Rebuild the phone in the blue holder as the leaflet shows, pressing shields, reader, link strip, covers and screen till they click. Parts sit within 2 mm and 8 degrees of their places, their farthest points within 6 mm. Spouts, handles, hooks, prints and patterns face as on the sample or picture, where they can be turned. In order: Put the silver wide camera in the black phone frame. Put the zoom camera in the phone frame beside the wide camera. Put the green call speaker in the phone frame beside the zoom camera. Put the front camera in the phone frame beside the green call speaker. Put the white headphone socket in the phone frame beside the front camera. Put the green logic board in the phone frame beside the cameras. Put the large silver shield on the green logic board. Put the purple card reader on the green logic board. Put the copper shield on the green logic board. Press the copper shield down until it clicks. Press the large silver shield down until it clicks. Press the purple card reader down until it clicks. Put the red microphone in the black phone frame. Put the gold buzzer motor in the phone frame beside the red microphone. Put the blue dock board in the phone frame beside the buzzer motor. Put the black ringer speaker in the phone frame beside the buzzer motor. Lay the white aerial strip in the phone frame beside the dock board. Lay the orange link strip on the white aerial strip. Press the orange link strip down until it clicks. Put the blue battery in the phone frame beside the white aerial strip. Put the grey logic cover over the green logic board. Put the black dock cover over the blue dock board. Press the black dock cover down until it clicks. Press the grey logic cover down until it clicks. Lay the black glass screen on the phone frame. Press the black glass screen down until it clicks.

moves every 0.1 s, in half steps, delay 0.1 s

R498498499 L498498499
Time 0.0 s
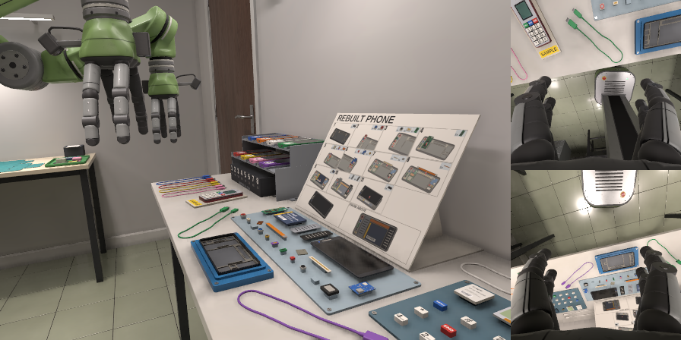C511 R451506371500600500485500599126t518426647i518574647m482574647r482426647e385471342 L445515457500600500515500401126t518574647i518426647m482426647r482574647e373473439

hold
R498500499
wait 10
L495490515
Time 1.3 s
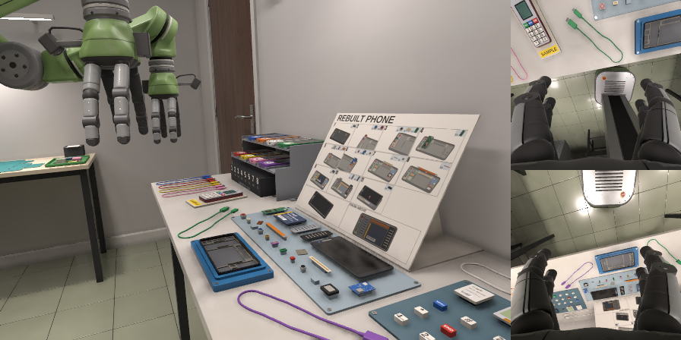C511 R451506371500600500485500599126t518426647i518574647m482574647r482426647e385471342 L445515457500600500515500401126t518574647i518426647m482426647r482574647e373473439

L492480533
L498498499
hold
hold
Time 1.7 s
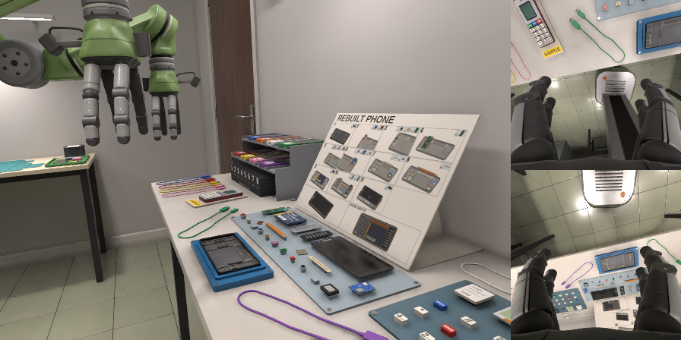C511 R451506371500600500485500599126t518426647i518574647m482574647r482426647e385471342 L445514458500600500515500401126t518574647i518426647m482426647r482574647e373472440

hold
hold
L500500500
L508500500
L520498502
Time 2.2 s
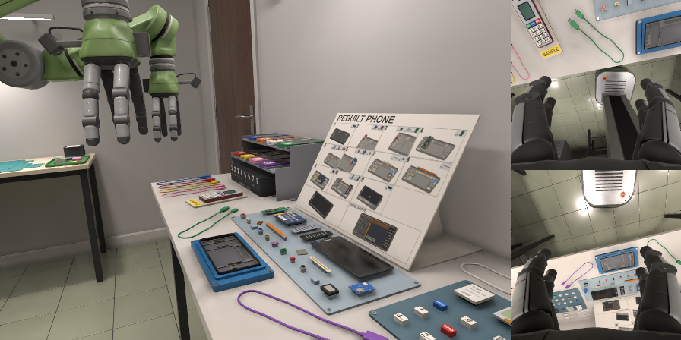C511 R451506371500600500485500599126t518426647i518574647m482574647r482426647e385471342 L446514458500600500515500401126t518574647i518426647m482426647r482574647e374472440

L528496511
L531494522
L520492536
L508488547
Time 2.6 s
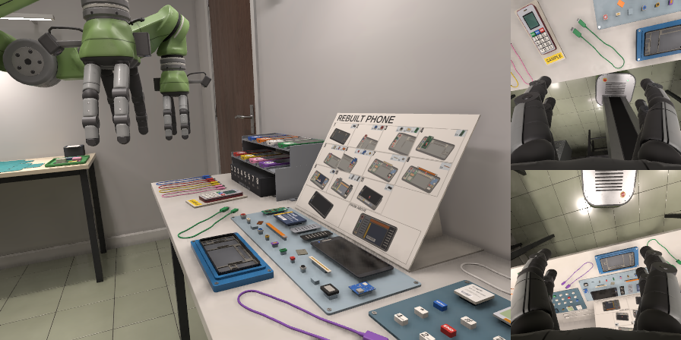C511 R451506371500600500485500599126t518426647i518574647m482574647r482426647e385471342 L452514462500600500515500401126t518574647i518426647m482426647r482574647e379471441

L496484551
L487482546
L487484536e504498508
L489488522e505500506
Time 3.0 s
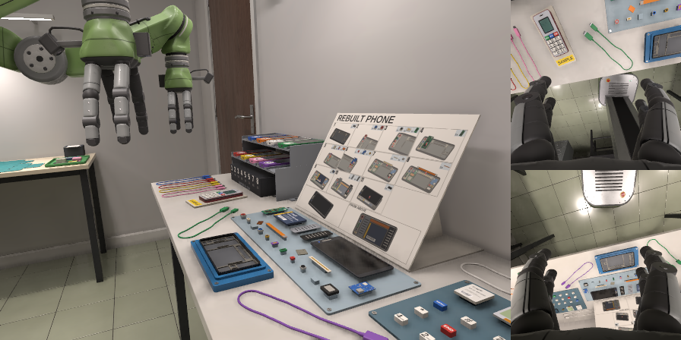C511 R451506371500600500485500599126t518426647i518574647m482574647r482426647e385471342 L451510473500600500515500401126t518574647i518426647m482426647r482574647e383470445

L495494509e501500503
Le502500501
L498498499
hold
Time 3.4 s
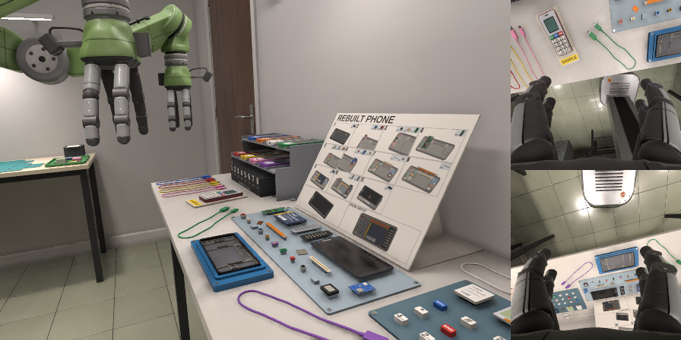C511 R451506371500600500485500599126t518426647i518574647m482574647r482426647e385471342 L450510474500600500515500401126t518574647i518426647m482426647r482574647e383470445

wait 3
L497498497
hold
hold
L498498499
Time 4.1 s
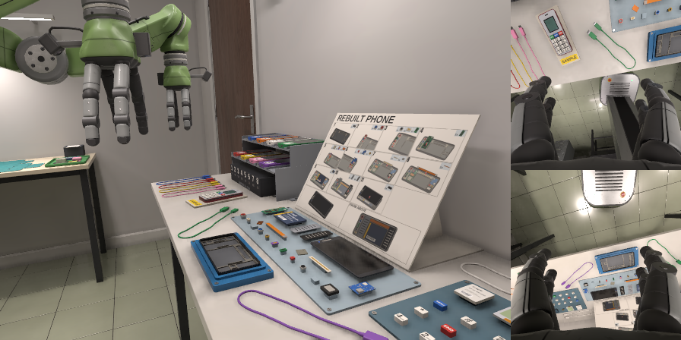C511 R451506371500600500485500599126t518426647i518574647m482574647r482426647e385471342 L450509474500600500515500401126t518574647i518426647m482426647r482574647e382470445

hold
B503500503
B512499511
B525498521
B537497531
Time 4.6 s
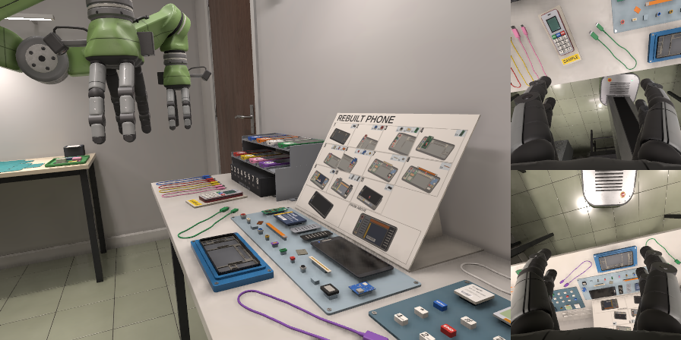C511 R453505373500600500483500598126t518426647i518574647m482574647r482426647e388471342 L450509476501600500517500402126t518574647i518426647m482426647r482574647e384469445

B545497538
B548497541
B547497540
B542497536
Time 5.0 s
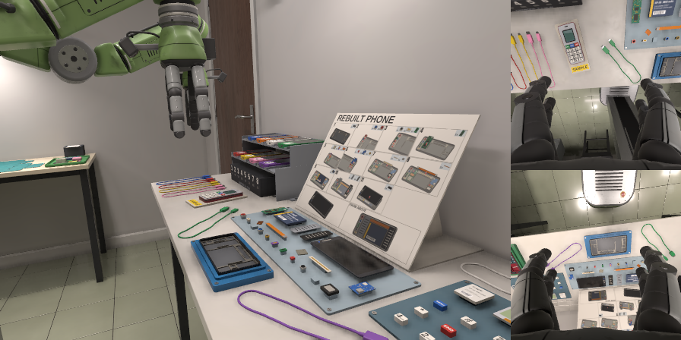C511 R475506387500600500471500596126t518426647i518574647m482574647r482426647e411471348 L461510489500600500529500404126t518574647i518426647m482426647r482574647e396469450

B533498529
B521499519
hold
hold
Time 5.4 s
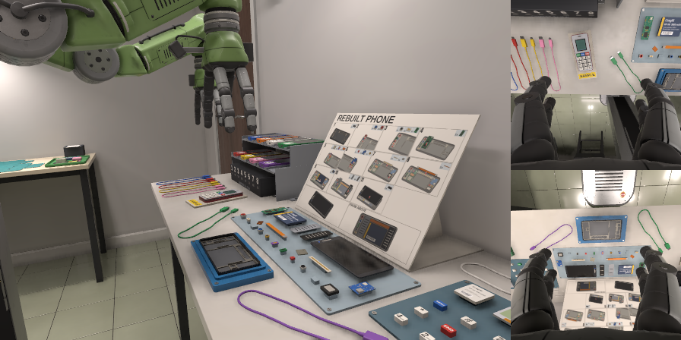C511 R488506398500600500464500593126t518426647i518574647m482574647r482426647e428471355 L465510499500600500536500407126t518574647i518426647m482426647r482574647e404469455

hold
hold
hold
hold
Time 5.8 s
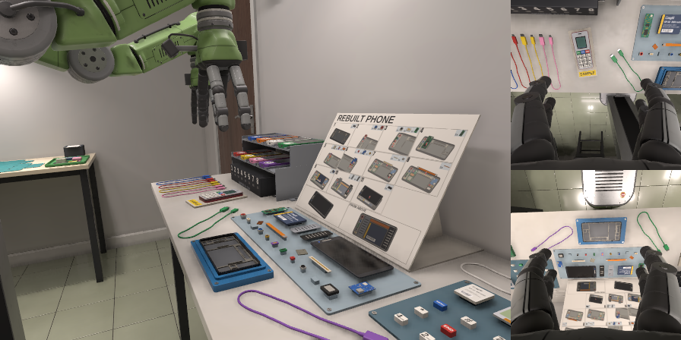C511 R486506397500600500464500593126t518426647i518574647m482574647r482426647e428471355 L463509498500600500536500407126t518574647i518426647m482426647r482574647e404469455

hold
hold
hold
hold
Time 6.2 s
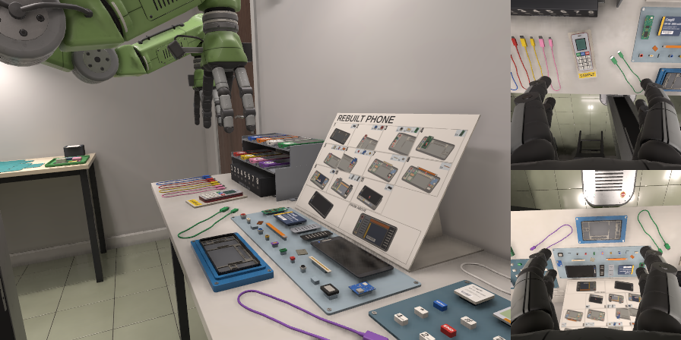C511 R487506398500600500464500593126t518426647i518574647m482574647r482426647e429471355 L465509498500600500536500407126t518574647i518426647m482426647r482574647e404469455

R497502498 L497502498
R500516500e502516501 L500516500e502516501
R502532501e502532501 L503532499e502532501
R500544500e500544500 L500544500e500542500
